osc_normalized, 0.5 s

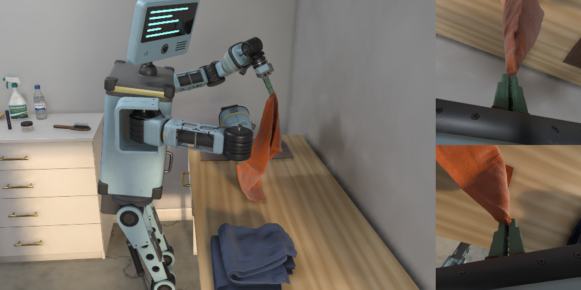R 370 -69 1029, 18 3 -98, 51 -86 7, 4. L 538 139 1266, 41 -20 -89, 2 98 -21, 3. Base. Camera 109 -1669 1772, 10 92 -38, 99 -10 1

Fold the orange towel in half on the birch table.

[-0.032, -0.203, 0.253, -0.025, 0.023, 0.317, 1.00, -0.111, 0.224, -0.028, -0.256, 0.242, 0.312, 0.95, 0.000, 0.000, 0.000]
